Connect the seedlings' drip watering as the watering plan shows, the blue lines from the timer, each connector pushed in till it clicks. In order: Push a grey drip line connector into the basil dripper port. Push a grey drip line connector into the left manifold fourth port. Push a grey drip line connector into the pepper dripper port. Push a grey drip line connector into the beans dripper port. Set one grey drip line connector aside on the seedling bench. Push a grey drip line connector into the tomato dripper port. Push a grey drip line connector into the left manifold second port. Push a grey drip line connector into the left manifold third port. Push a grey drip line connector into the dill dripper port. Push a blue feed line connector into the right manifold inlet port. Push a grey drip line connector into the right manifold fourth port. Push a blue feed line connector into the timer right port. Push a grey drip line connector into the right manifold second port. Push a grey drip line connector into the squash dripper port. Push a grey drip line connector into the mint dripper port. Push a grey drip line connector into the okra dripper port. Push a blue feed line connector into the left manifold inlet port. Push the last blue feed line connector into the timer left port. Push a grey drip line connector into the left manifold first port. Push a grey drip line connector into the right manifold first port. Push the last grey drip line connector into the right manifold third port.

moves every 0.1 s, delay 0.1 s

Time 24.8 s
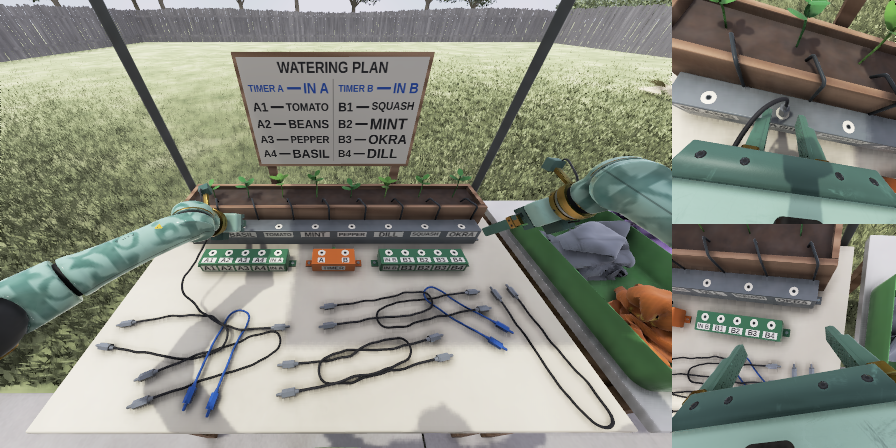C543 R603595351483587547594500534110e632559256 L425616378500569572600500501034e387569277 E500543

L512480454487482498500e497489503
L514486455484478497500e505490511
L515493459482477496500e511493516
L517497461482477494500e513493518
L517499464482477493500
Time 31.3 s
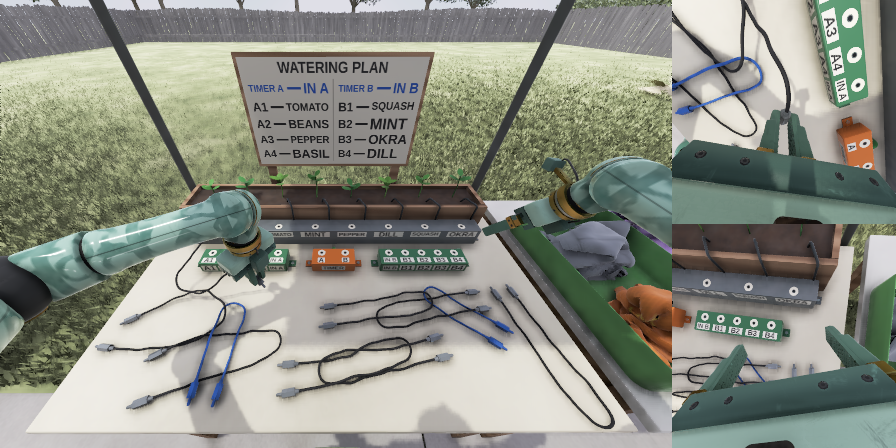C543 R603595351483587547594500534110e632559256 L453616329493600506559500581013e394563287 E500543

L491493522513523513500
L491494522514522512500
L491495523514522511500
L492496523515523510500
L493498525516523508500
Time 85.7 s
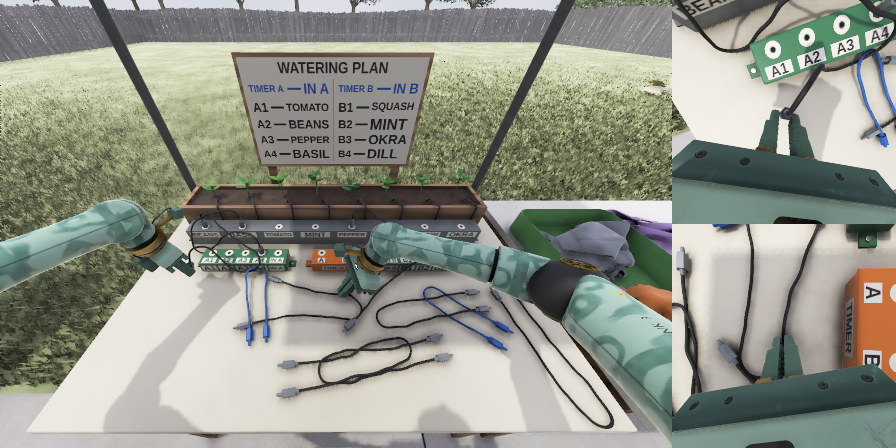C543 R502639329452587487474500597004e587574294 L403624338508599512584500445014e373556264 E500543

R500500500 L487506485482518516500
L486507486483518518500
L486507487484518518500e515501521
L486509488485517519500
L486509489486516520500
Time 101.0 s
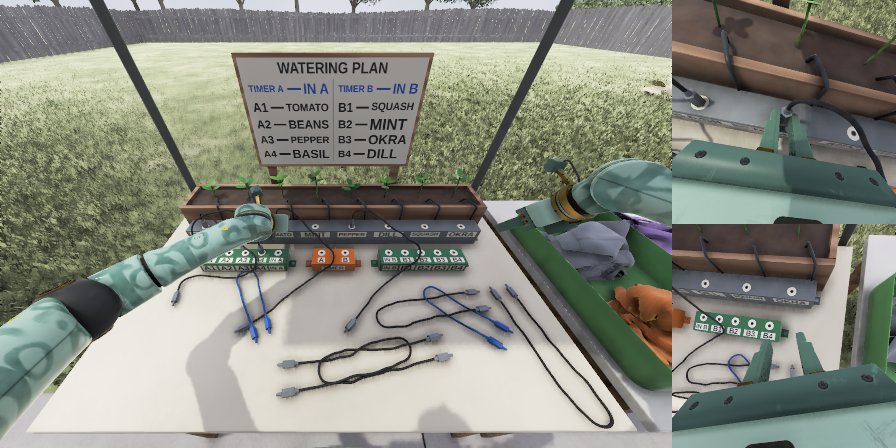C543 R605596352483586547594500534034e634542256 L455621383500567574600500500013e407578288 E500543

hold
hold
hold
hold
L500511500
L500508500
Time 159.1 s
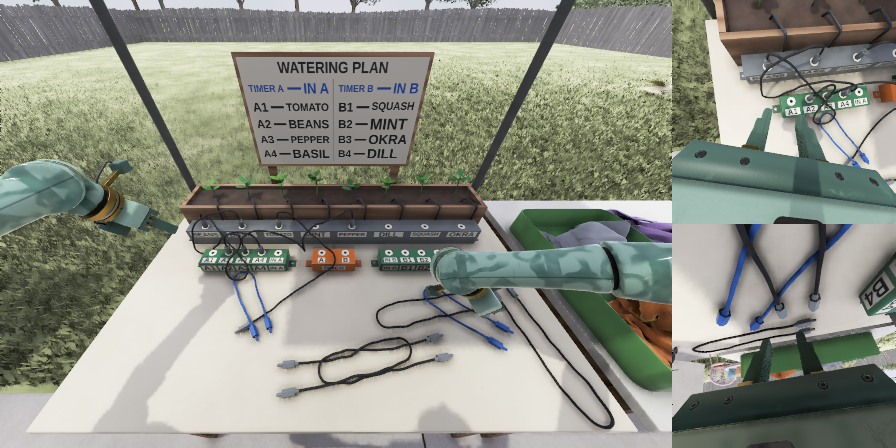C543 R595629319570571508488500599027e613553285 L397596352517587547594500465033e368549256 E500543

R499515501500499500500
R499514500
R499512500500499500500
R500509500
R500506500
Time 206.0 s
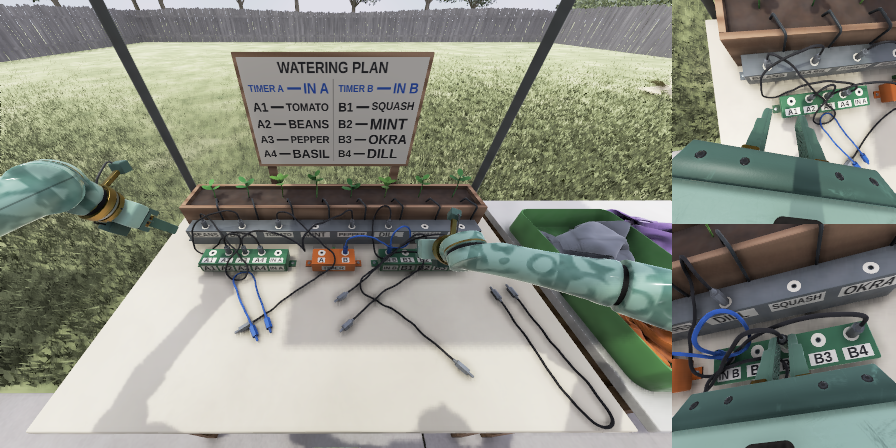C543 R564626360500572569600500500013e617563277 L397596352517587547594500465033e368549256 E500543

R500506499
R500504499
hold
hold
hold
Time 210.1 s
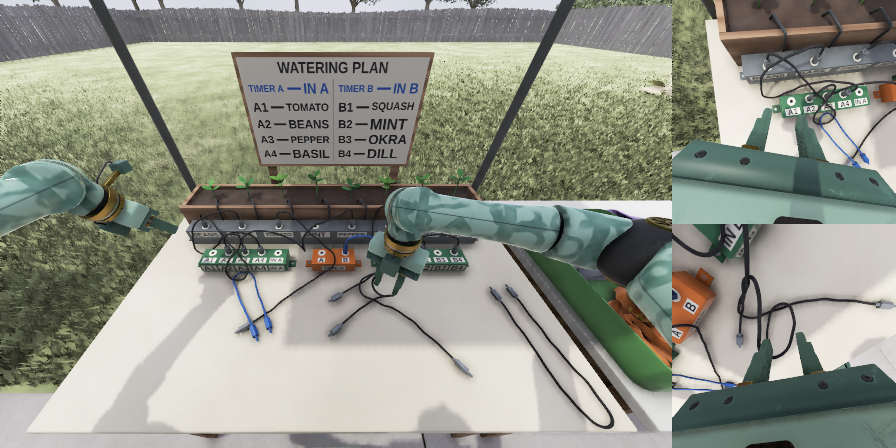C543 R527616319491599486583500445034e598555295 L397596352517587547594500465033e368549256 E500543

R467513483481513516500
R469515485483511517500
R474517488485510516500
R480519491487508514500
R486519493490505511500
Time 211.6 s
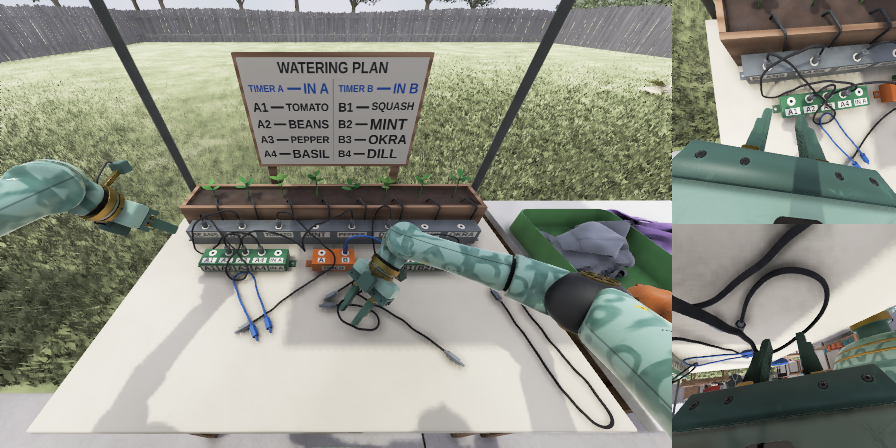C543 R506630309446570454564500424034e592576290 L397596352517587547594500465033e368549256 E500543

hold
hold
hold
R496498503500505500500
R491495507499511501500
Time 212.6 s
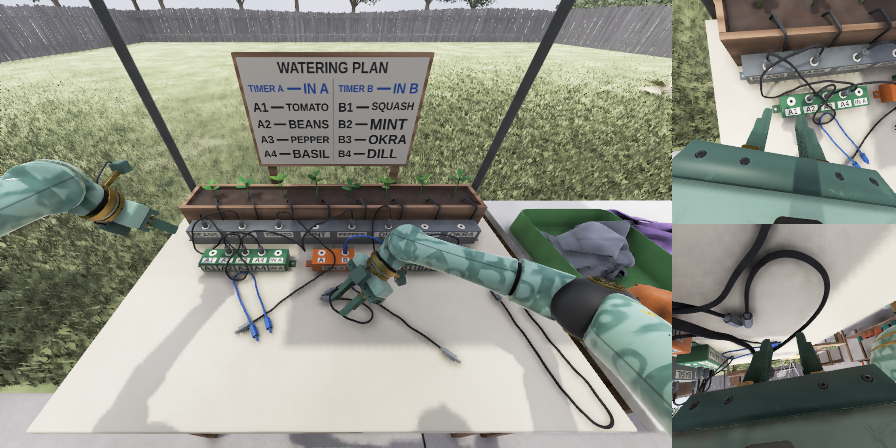C543 R500628316432568472538500408034e594577288 L397596352517587547594500465033e368549256 E500543

R488501514500519504500
R491502510500515502500
R493502507501510501500
R496502504501506501500
hold
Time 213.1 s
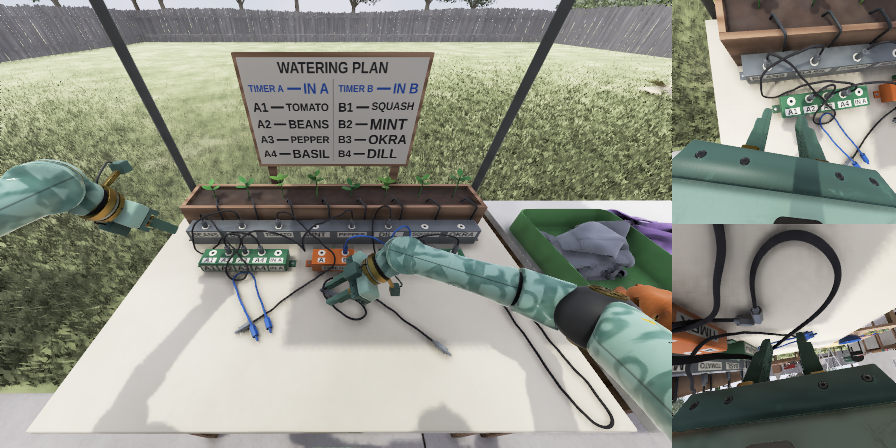C543 R494629323424565494508500400034e595580286 L397596352517587547594500465033e368549256 E500543

R500500500
hold
hold
hold
hold
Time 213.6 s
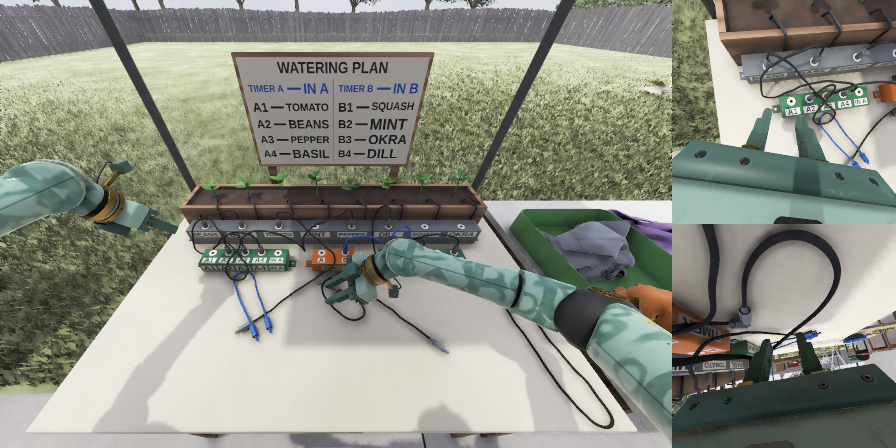C543 R493629323424565496506500400034e595580286 L397596352517587547594500465033e368549256 E500543

hold
hold
hold
hold
hold
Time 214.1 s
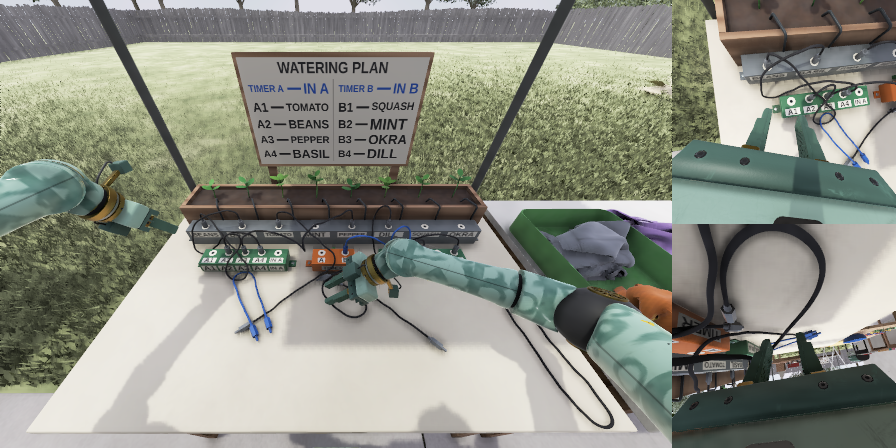C543 R493629323424565496506501400034e595580286 L397596352517587547594500465033e368549256 E500543

hold
hold
hold
R506495498499499500500
R513489496
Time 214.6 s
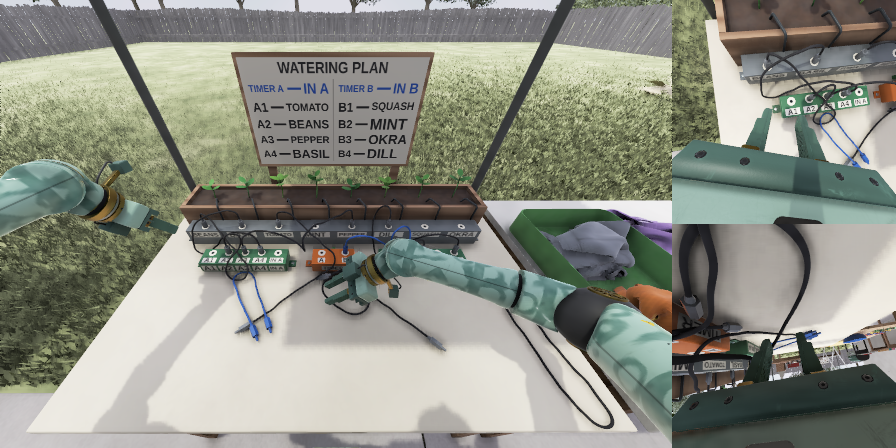C543 R493629323424565496506500400034e595580286 L397596352517587547594500465033e368549256 E500543

R521485495500498499500
R526483494500496498500
R531481493500494497500
R535481491500492496500
R537482491500491495500
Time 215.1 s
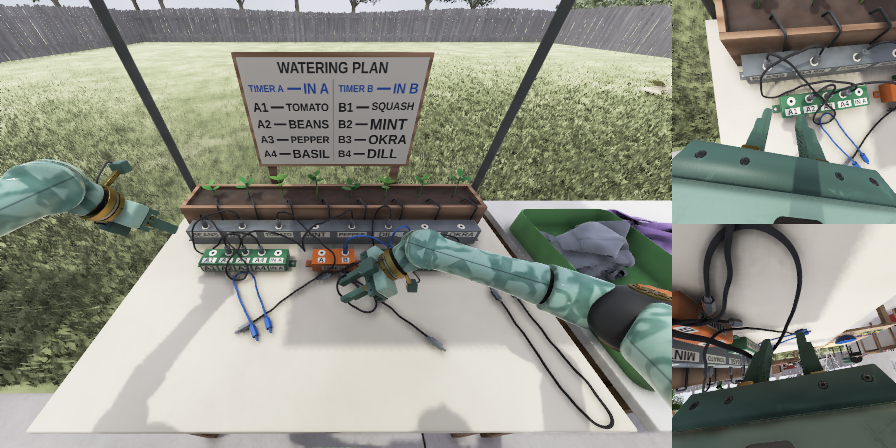C543 R505622321426567492511500401034e604574283 L397596352517587547594500465033e368549256 E500543

R536485491500490495500
R531488492501491495500
R526490493501492496500
R520493495500493496500
R514495496500495497500
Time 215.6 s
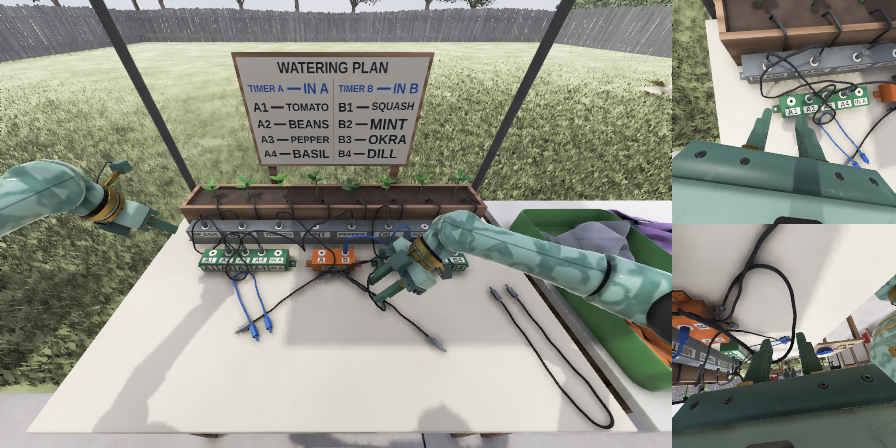C543 R522615317434573482526500403034e614566279 L397596352517587547594500465033e368549256 E500543

R508497498
hold
R500500500500499500500
hold
R500499499
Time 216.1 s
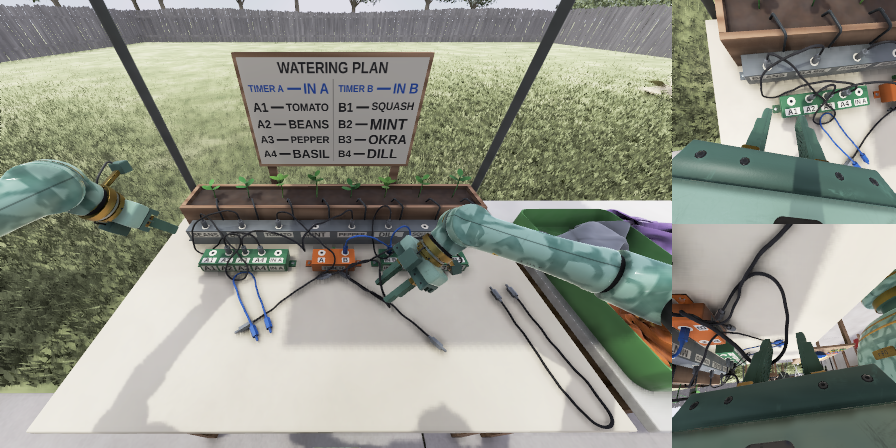C543 R525613316437574479531500405034e615564279 L397596352517587547594500465033e368549256 E500543

R500499499
R501500500
R507500502501499497500
R515500504502498493500
R522500507503497490500
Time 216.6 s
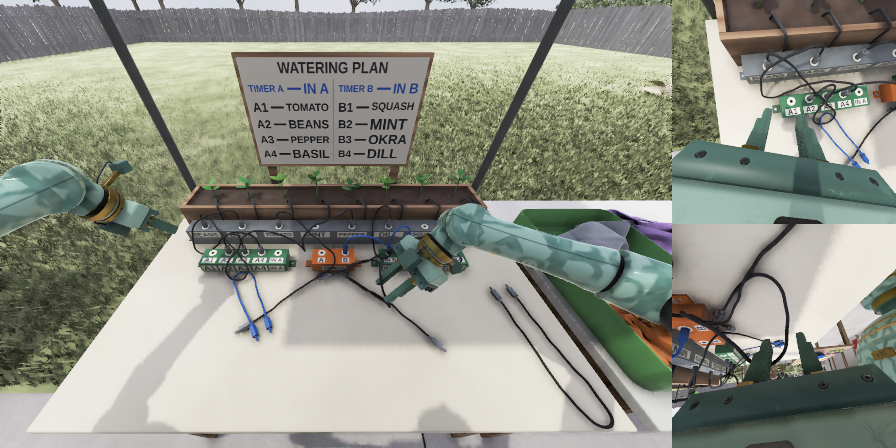C543 R526614316438575479532500405034e615564279 L397596352517587547594500465033e368549256 E500543

R526502508504497487500
R529503509506496485500
R530503509506496483500
R530502509507496483500
R528501509507495483500
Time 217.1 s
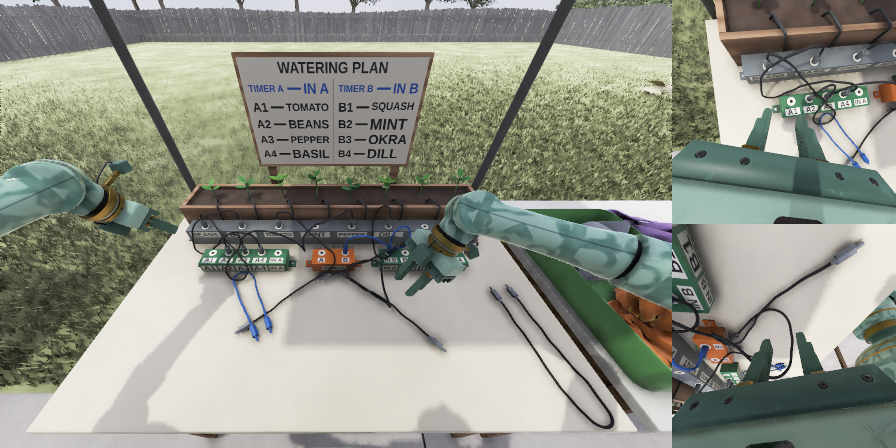C543 R540615321458589483538500407034e616558280 L397596352517587547594500465033e368549256 E500543

R528500508507495482500
R526498508508496482500
R526496508508496483500
R525492507508495484500
R523484506508495485500
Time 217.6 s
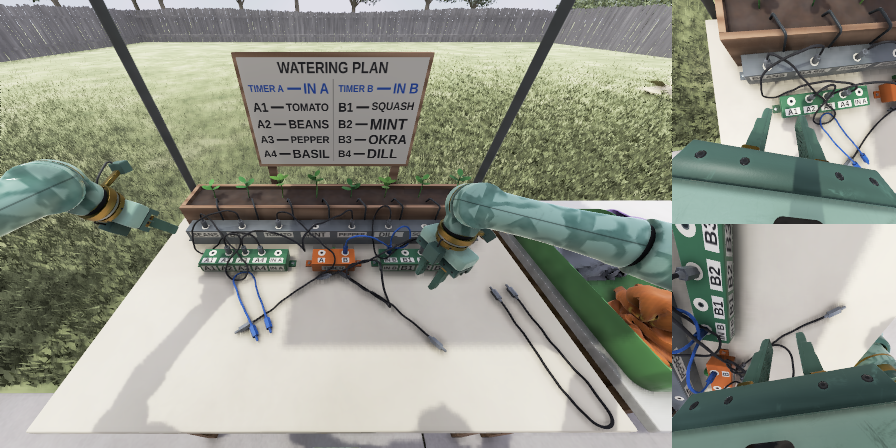C543 R554615325489599494545500411034e617552282 L397596352517587547594500465033e368549256 E500543

R518477504507495487500
R512474502504496492500
R506476500502497496500
R502481499
R501486498500499499500
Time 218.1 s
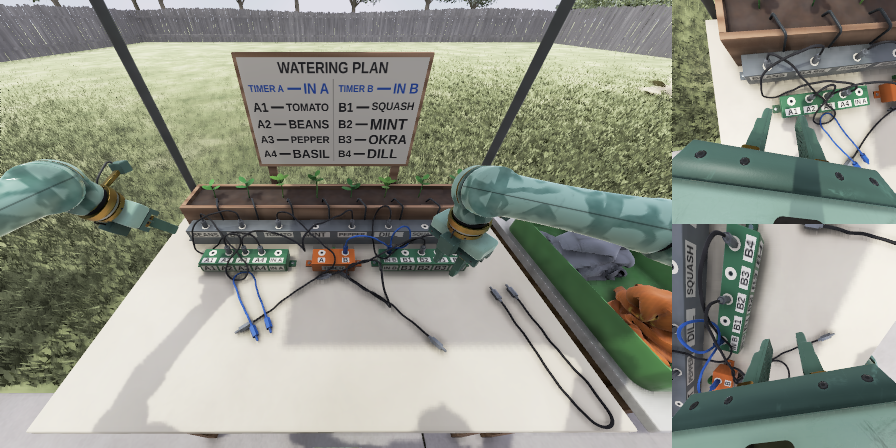C543 R563604327507600505552500414034e618544282 L397596352517587547594500465033e368549256 E500543

R500492499
hold
hold
hold
R510497497498495502500 L510498493500502499503
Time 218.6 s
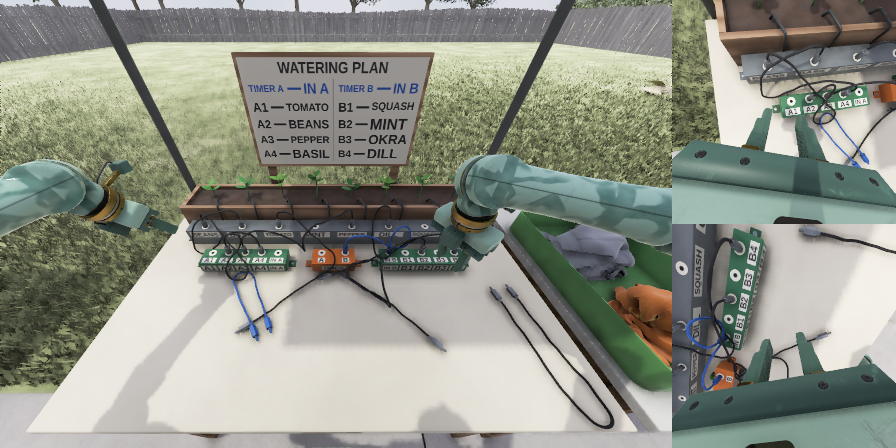C543 R563601327508600505553500415034e618542282 L397596352517587547594500465033e368549256 E500543

R522495494496490505500 L522497485501505499500
R534495490494485508500 L534495478502509499500
R542496488493481509500 L544494474503511498500
R548498487491479509500 L552496472504514498500
R550499487490478508500 L559498471504516497500
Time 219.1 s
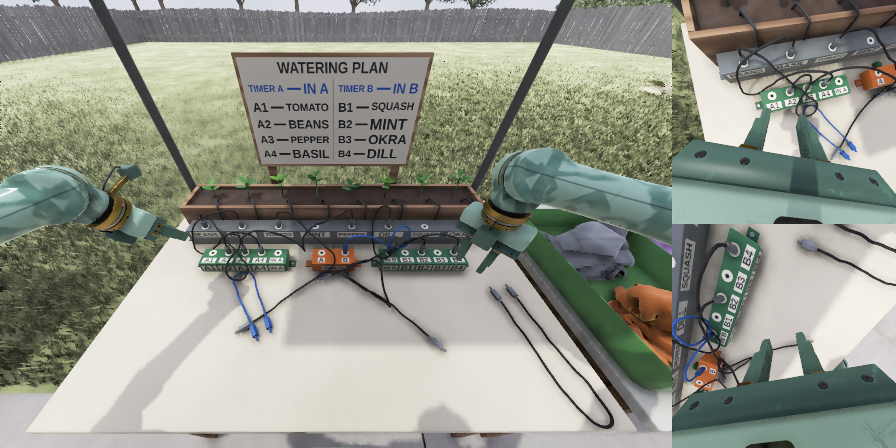C543 R575599324497600497569500427034e626543272 L410594344523585547590500456036e366548252 E500543

R545501487490479507500 L563500472504518496500
R537502489491483505500 L564501473504518496500
R528503492493487503500 L565503476504519495500
R520503494495491502500 L565505477504519494500
R512502497497495501500 L566507479504520494500
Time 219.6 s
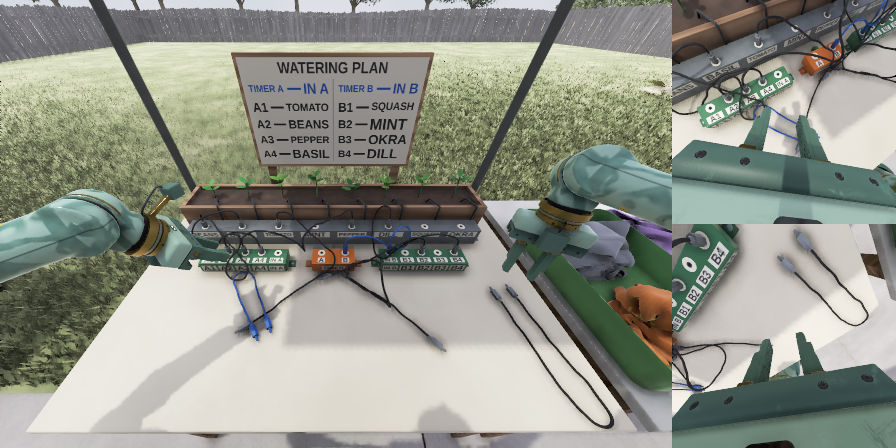C543 R596599319489597480589500454034e631544262 L442595330542580544572500431036e367552254 E500543

L566508480504520494500e517521527
L566510482504519494500e522523530
L566511484504518493500
L565514486503518493500
L565517487503518493500
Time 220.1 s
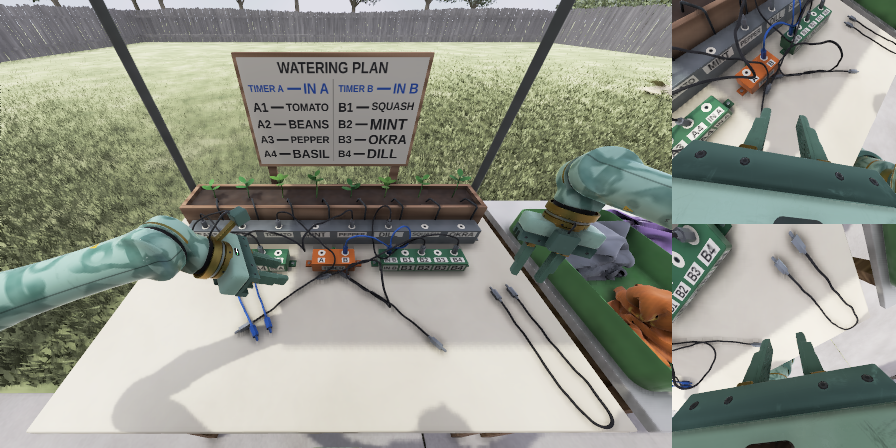C543 R599600318489597476591500458034e631544262 L476599320563571531544500410036e377564268 E500543

L564519490502516493500
R500499499 L563522492502515493500
L558524494501513494500
L553525496501510495500
L544524499501507495500
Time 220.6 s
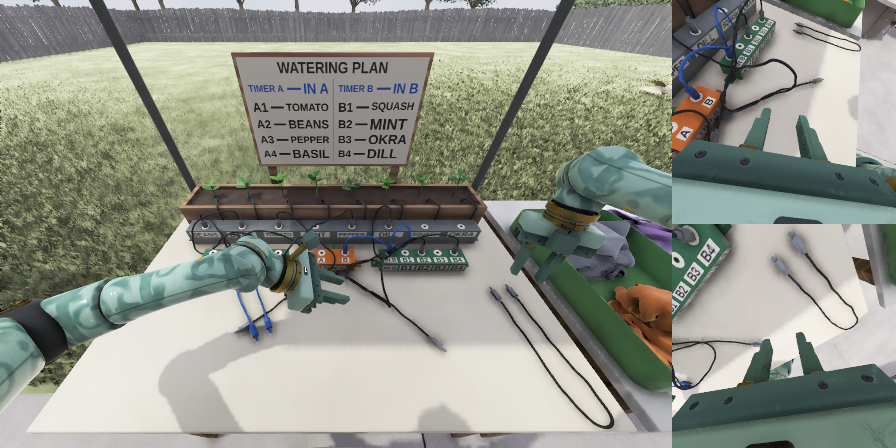C543 R599600318489597477591500458034e631544262 L509610315577562513517499401036e399579281 E500543

L535523501501504496500
L525519502501502498500
L517514502
L508509501500500500500
L502503501
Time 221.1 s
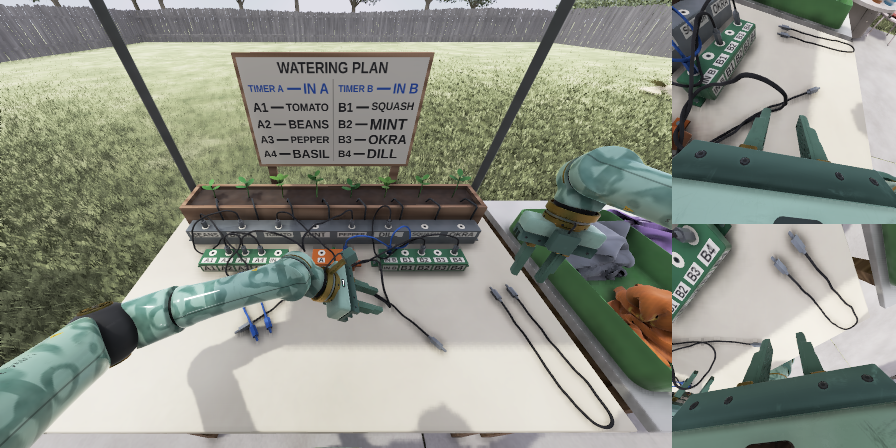C543 R599600318489597477591500458034e631544262 L526620315581558507509500400036e414588284 E500543

hold
L500500500
L500500500
hold
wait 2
L505503500500500500489
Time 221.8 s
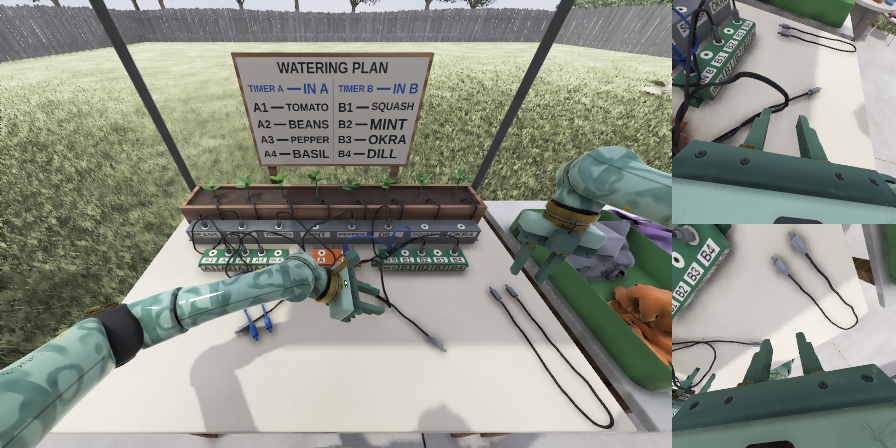C543 R599600318489597477591500458034e631544262 L527621315581558507509500400036e415588284 E500543

L510507501501499500500
L515510501
L515511501
L514509500500501499500
L512508500
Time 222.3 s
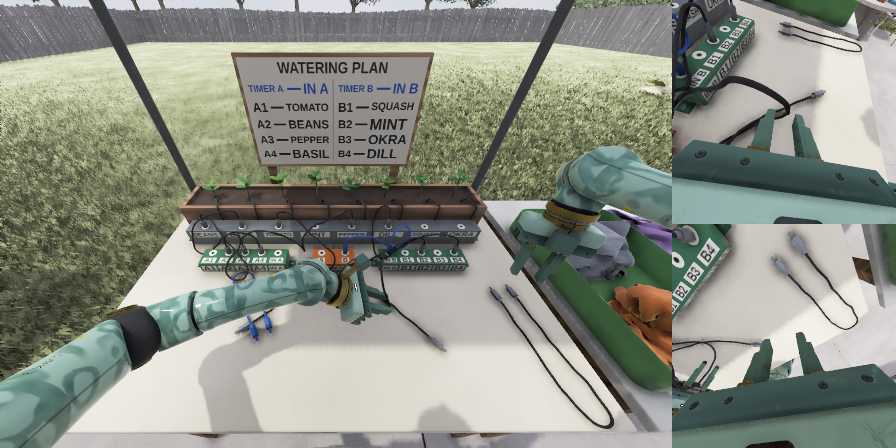C543 R599600318489597477591500458034e631544262 L533626316581557508509500400025e420590284 E500543

L508506500
L506504500
hold
hold
L500500500
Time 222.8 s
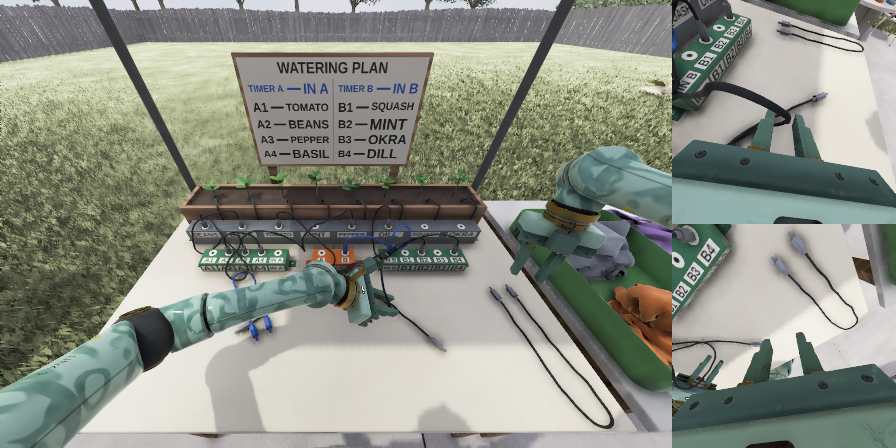C543 R599600318489597477591500458034e631544262 L537628316582557507509500400025e424592284 E500543

hold
L500500500500500500474
hold
L500499500500500501500
hold
hold
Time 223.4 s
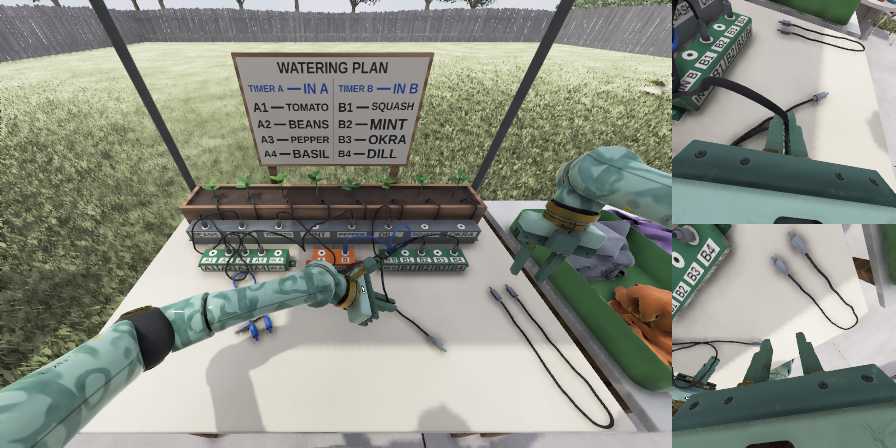C543 R599600318489597477591500458034e631544262 L537628316581558507509500400004e425592284 E500543

L500500499
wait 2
L498500496500497500500
L496500492500494500500
L494500488500490500500
L492501486500488500500
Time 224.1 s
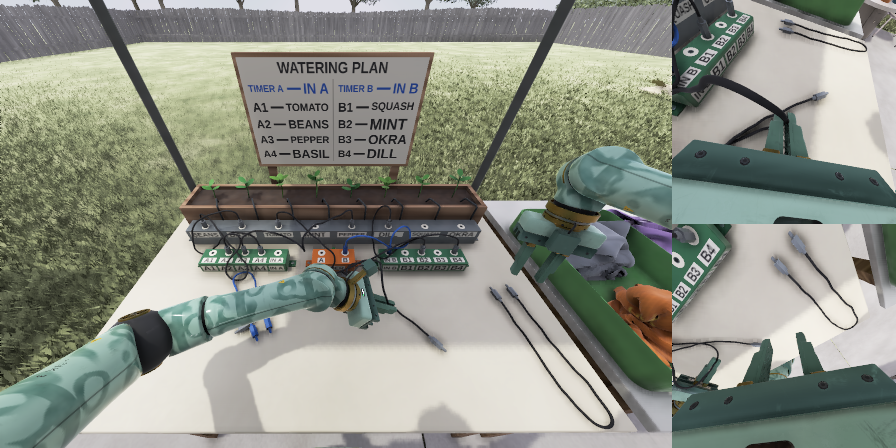C543 R599600318489597477591500458034e631544262 L536628315581558510513500401004e424593282 E500543

L492500485500486501500
L493500486500485501500
L494500487500484501500
L494500487500484501500
L494499488500484501500
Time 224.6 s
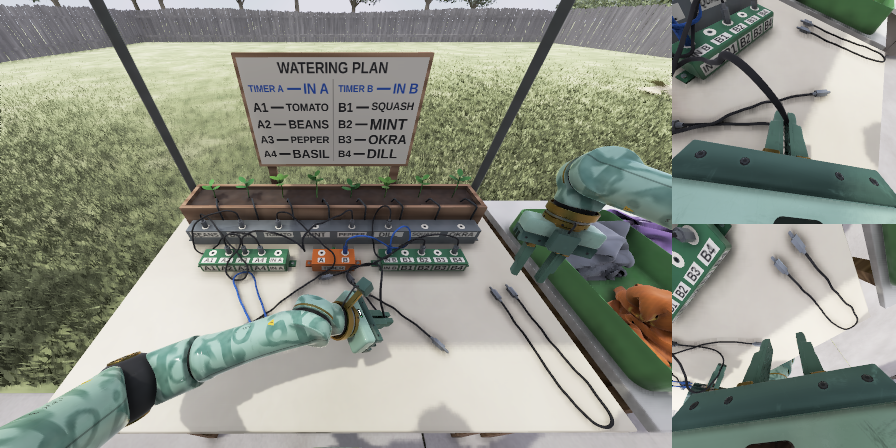C543 R599600318489597477591500458034e631544262 L532629308575559530537500407004e422604268 E500543

L495499489500484501500
L496500489499485501500
L497499491499486501500
L498499492500487501500
L499499494500489501500
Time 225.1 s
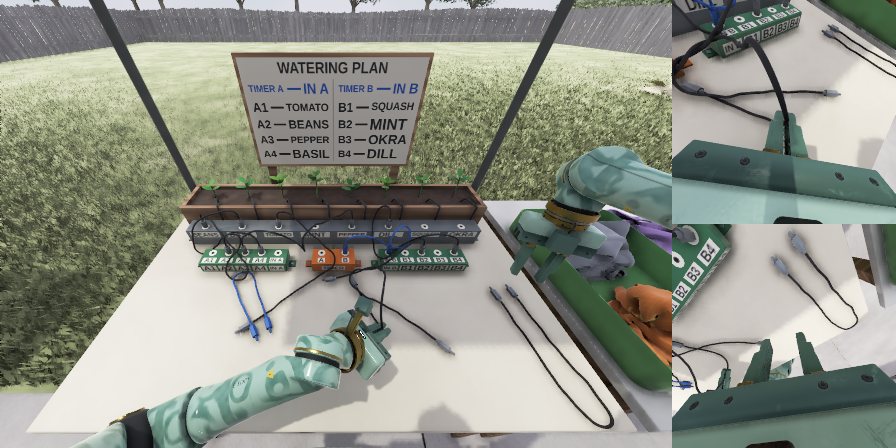C543 R599600318489597477591500458034e631544262 L529628302563561548561499421004e428613252 E500543

L499500495500492501500
L499500497500495501500
L500499498500497500500
hold
hold
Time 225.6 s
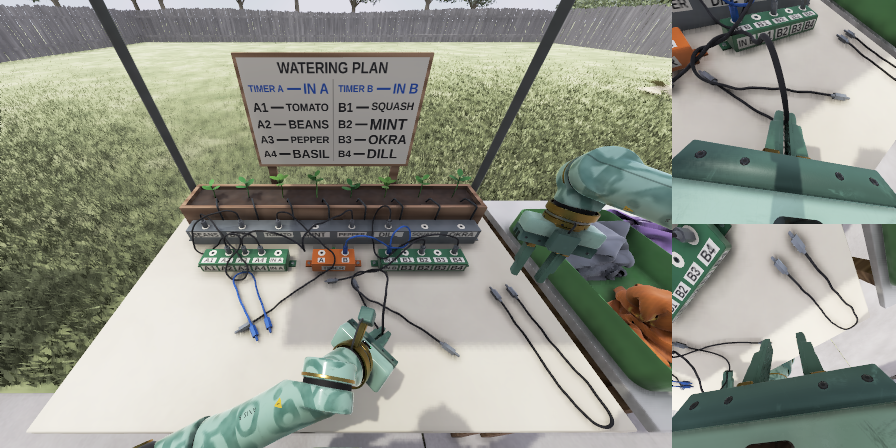C543 R599600318489597477591500458034e631544262 L529628301556561556571500430004e433616244 E500543

hold
L493499499500500501500
L485498499499499502500e490499501
L478496498497499503500
L474493499496499504500
